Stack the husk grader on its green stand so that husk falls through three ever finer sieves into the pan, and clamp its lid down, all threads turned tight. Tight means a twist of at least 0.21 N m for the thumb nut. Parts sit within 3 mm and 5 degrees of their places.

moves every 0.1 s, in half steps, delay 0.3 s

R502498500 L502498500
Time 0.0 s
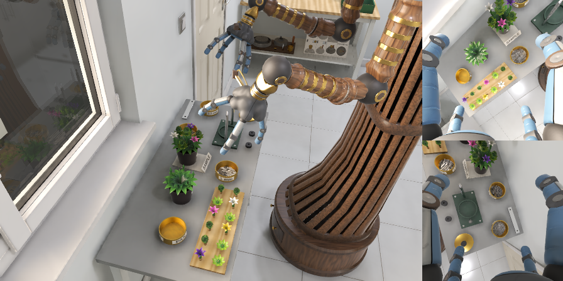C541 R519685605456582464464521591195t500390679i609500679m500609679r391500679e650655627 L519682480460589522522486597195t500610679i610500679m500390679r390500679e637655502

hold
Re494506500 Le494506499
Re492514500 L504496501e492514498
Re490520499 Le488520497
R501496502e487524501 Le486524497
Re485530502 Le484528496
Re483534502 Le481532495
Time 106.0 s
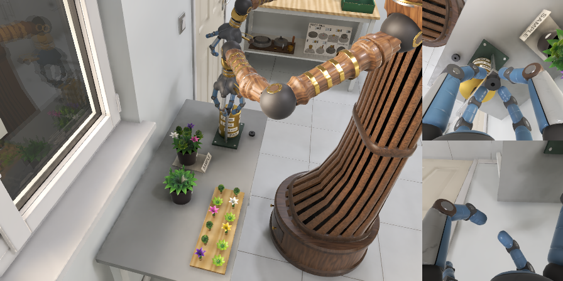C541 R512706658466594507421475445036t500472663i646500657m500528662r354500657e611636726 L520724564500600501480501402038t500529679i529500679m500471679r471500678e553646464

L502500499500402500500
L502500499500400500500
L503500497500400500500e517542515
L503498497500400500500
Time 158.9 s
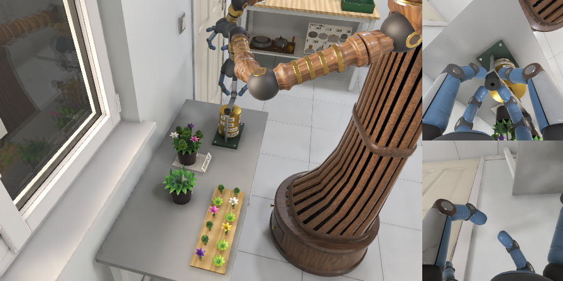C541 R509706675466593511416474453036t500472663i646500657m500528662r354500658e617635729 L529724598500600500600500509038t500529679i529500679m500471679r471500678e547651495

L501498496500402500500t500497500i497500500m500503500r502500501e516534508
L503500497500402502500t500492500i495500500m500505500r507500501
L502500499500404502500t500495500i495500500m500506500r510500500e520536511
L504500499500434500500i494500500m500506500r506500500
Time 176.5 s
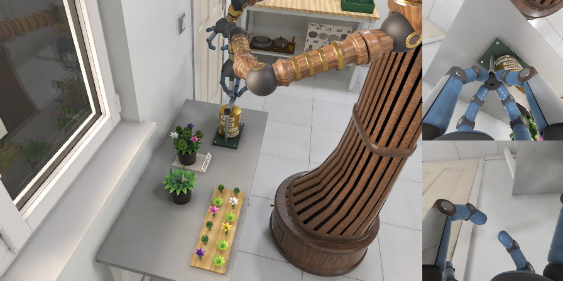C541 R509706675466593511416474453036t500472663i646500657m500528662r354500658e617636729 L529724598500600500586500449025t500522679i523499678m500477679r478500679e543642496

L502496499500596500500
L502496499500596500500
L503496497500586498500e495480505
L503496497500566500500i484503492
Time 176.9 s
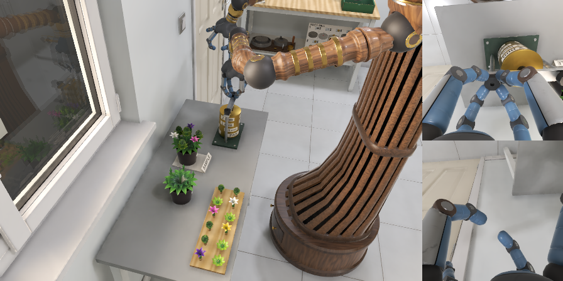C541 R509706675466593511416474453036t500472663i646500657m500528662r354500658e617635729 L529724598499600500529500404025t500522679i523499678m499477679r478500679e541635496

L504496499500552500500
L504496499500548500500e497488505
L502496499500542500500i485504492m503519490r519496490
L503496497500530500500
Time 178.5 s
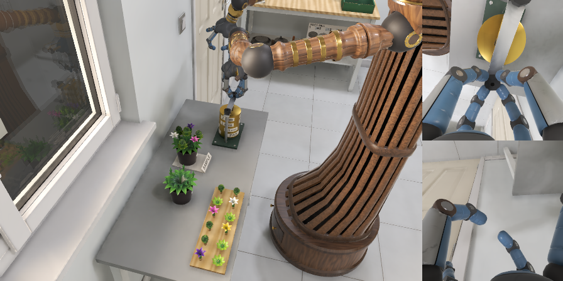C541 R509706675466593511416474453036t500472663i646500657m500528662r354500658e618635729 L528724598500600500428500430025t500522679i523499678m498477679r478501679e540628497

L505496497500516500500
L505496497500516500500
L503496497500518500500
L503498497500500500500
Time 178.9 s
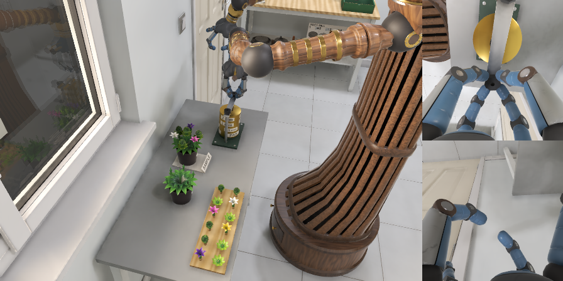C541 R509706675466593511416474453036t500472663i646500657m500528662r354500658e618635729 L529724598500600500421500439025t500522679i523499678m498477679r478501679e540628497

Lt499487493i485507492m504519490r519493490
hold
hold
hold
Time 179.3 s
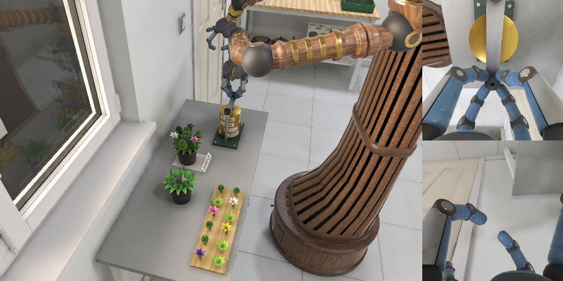C541 R509706675466593511416474453036t500472663i646500657m500528662r354500657e618635729 L529724598499600500418500443025t500522679i523500678m499477679r478500679e540628497

L503498497500504500500
L503498497500526500500
L505498497500550500500
L505498497500558500500e497484505
L505498497500556500500
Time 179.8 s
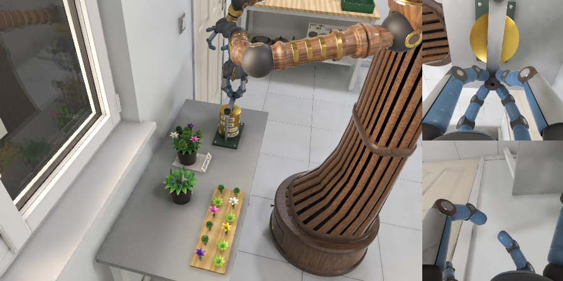C541 R509706675466593511416474453036t500472663i646500657m500528662r354500658e618635729 L528724598499600500416500445025t500522679i523500678m499477679r478500679e540628497

L505498497500550500500
L505498497500542500500
L505498497500526500500
Lt499486493i485509492m506518490r520491489
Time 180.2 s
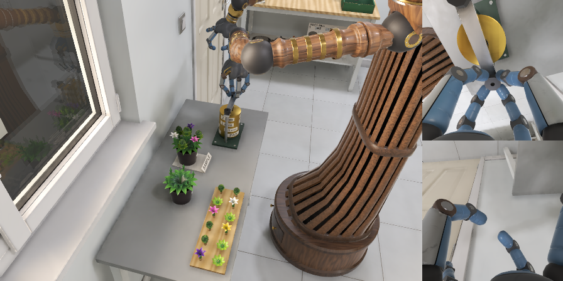C541 R509706675466593511416474453036t500472663i646500657m500528662r354500658e617635729 L529724598499600500401499486025t500522679i523499678m498478679r478502679e539625498

hold
Lt499486493i485510492m507518490r520489489
L505498497498506500500t499486493
L505498497498520500500t499486493m508518490
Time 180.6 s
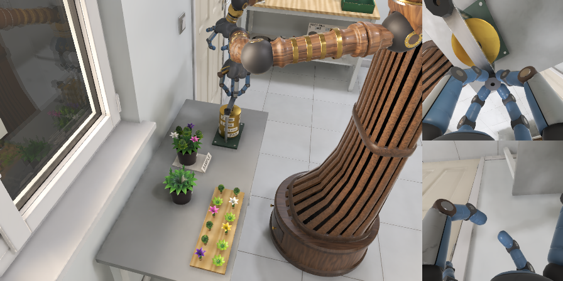C541 R509706675466593511416474453036t500472663i646500657m500528662r354500658e618635729 L529724598499600501400499497024t500522679i523499678m497478679r478502679e539625498

L505498497500536500500t499486493r520489489
L505498495500544500500t499487493i487499493e499492506
L505498495500542500500t499487493
L507498496500536500500t498487493m510519489r519488489
L507498496500532500500t498487493m512519489r519490489
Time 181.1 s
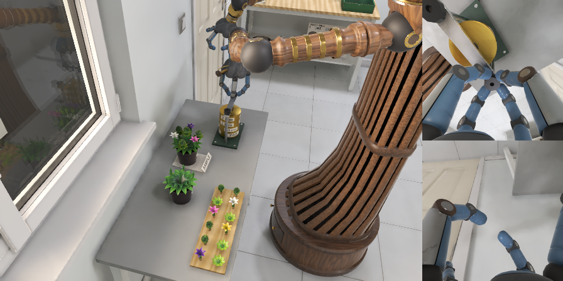C541 R509706675466593511416474453036t500472663i646500657m500528662r354500658e618635729 L528724599499600500400499510024t500521679i522506678m497477679r478502679e539625498

L505498495t498486493i486501493r519495490
L505498495499508498500t498486493m513518490
Lt498486493i484502492r517496491
L504498493500502500500t498486493m513518490
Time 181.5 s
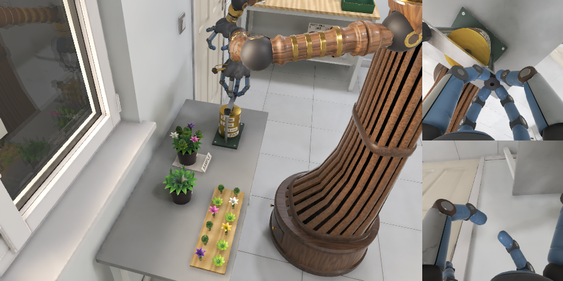C541 R509706675466593511416474453036t500472663i646500657m500528662r354500658e618635729 L528724599499600500406499535024t500522679i523503678m495478678r479498679e539623499

Lt498486493
Lt498486493i484501492r517496491
Lt498484491i480501490m514521488r520497489
L503498495500506500500t498479488i474501485m514527483r526497484
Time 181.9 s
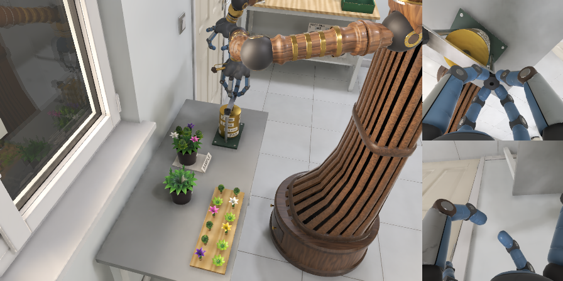C541 R509706675466593511416474453036t500472663i646500657m500528662r354500658e618635729 L529724599499600500407499538024t500522679i524502679m496478678r479498679e539623499

L503498495500510500500t498478487i473500484m515528482r527497483
L503498495500518498500t498479487e498494508
L503498495499526498500t498479488i472501484m516528482
L504498493498528500500t498479488
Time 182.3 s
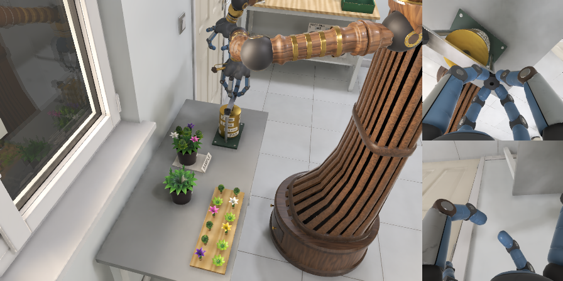C541 R509706675466593511416474453036t500472663i646500657m500528662r354500658e617635729 L529724599499600500408499540023t500521679i524501679m496478678r480499678e539623499

L502498492500530500500t498479488m517528482
L502498492500530500500t498479488i471504483m519528482
L502498492500528500500t498480488i471505483r525494484
L502498492500520500500t498480488i471506483
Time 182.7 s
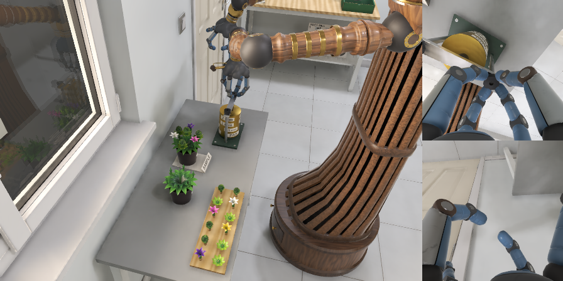C541 R509706675466593511416474453036t500472663i646500657m500528662r354500657e617635729 L529724599499600500416499555022t500521679i525499679m495479678r481501678e538621500

Lt498480488
Lt498480488m519527482
Lt498480488i471507483r525493485
Lt498484491i477504488m511523486r519496489
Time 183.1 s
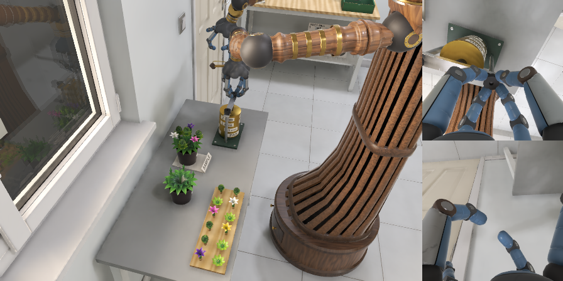C541 R509706675466593511416474453036t500472663i646500657m500528662r354500657e617635729 L529724599499600500425499567022t500521679i525498679m495479678r481502678e538621500

Lt499495498i492502497m504507497r507498497
L501496494t500501500i501500500m500499500r499500500
L501496494t500501500
L501492494t500499499i499500500m502500500r502499499
L498472491t500499499i500500499m502500500r501499499
L493448486500498500500t500502499i503500500m502497500r498499499e497466487
L483434471502492500500t500509499i509501500m503490500r490498499
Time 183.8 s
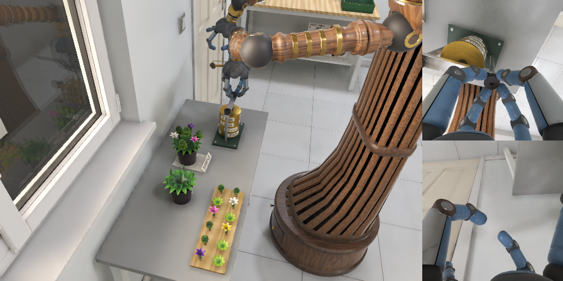C541 R509706675466593511416474453036t500472663i646500657m500528662r354500658e617635729 L529724599499600500426499567026t500524680i526498679m493477678r478503679e538621499

L471434460505486503500t500514500i514501500m503485500r484498500
L459444442509476506500t500517500i517501500m503482500r481499500
L453454432511470507500t500517500i518501500m502482500r481499500e514476419
L447466425511470507500t500512500i512501500
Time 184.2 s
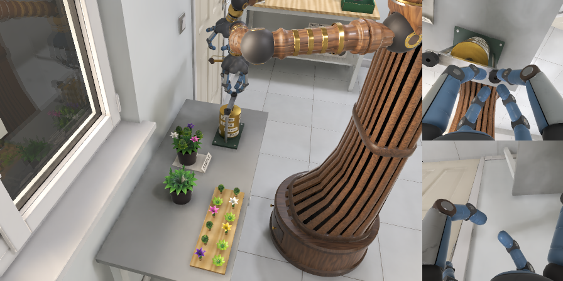C541 R509706675466593511416474453036t500472663i646500657m500528662r354500658e617636729 L526713595498600501424498565038t500530679i531499679m497471678r472501678e538613492

L442474421508472508500i505501500m501493501r492500501
L440482419508474508500i501500500
L440484419508472508500e527496428
L441486417508472510500e526494437
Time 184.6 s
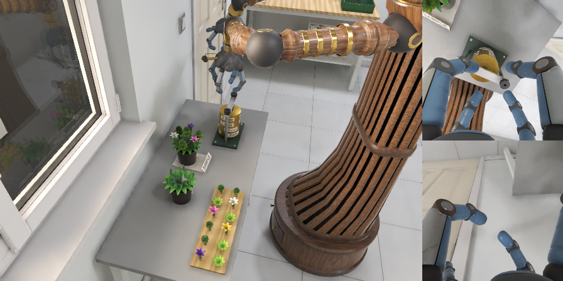C541 R509706675466593511416474453036t500472663i646500657m500528662r354500658e617636729 L516705582493599507413490549075t500548679i549500679m499453678r453500678e541609478

L441486417506474510500e525492442
L443490417506474510500
L440492419506474510500
L444498422505474512500
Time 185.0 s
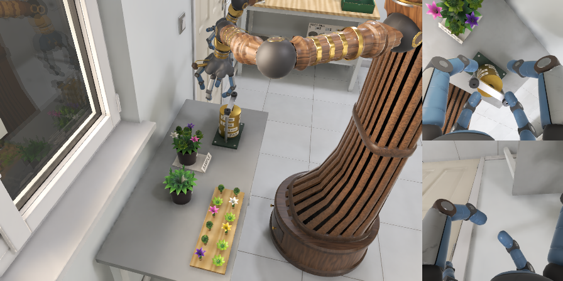C541 R509706675466593511416474453036t500472663i646500657m500528662r354500657e618636729 L500701563483598511406481527079t500550679i550500679m499451679r450500679e548607458

L448506427505472514500e521510466
L462516445505470514500
L476522463503472513500
L490524481501478511500
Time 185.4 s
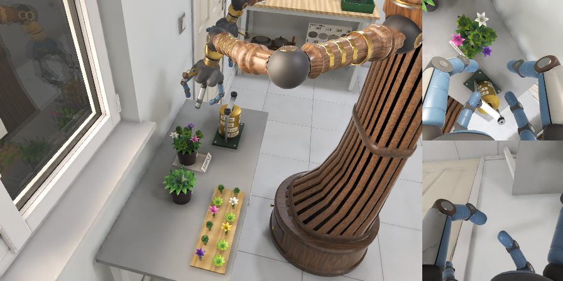C541 R509706675466593511416474453036t500472663i646500657m500528662r354500658e618636729 L487700546474596511404473507079t500550679i550500679m499451679r450500679e554609447

L497518495500484506500
L502510500501492504500
hold
hold
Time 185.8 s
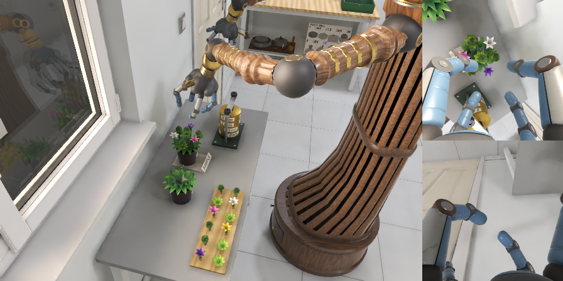C541 R509706675466593511416474453036t500472663i646500657m500528662r354500658e618635729 L481704539465593508407466489079t500550679i550500679m499451679r450500679e556612445

hold
hold
L502500499
hold
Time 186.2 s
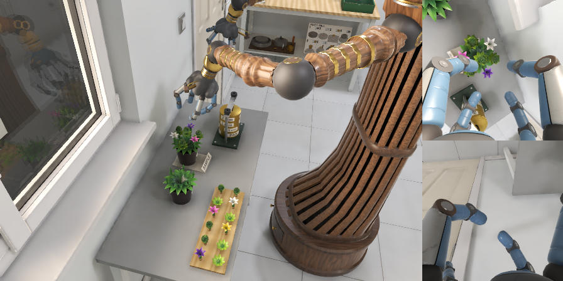C541 R509706675466593511416474453036t500472663i646500657m500528662r354500658e618635729 L481705539463593507408465486079t500550679i550500679m499451679r450500679e556613445

hold
hold
hold
hold
hold
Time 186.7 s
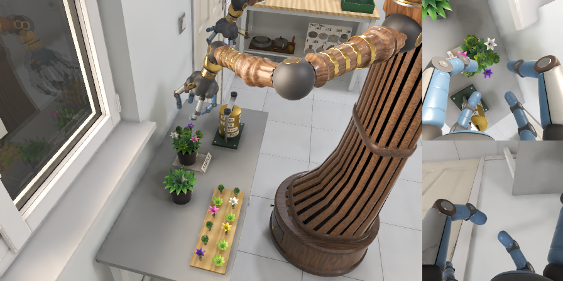C541 R509706675466593511416474453036t500472663i646500657m500528662r354500658e618635729 L481706539463593507408465486079t500550679i550500679m499451679r450500679e556614445

hold
hold
hold
hold
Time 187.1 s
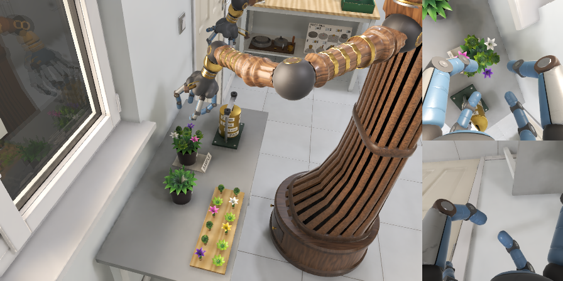C541 R509706675466593511416474453036t500472663i646500657m500528662r354500658e618635729 L481705539463593507408465486079t500550679i550500679m499451679r450500679e556614445

hold
hold
hold
hold
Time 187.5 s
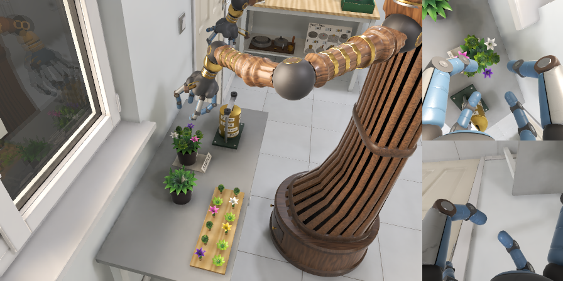C541 R509706675466593511416474453036t500472663i646500657m500528662r354500658e618635729 L481705539463593507408465486079t500550679i550500679m499451679r450500679e556614445

done
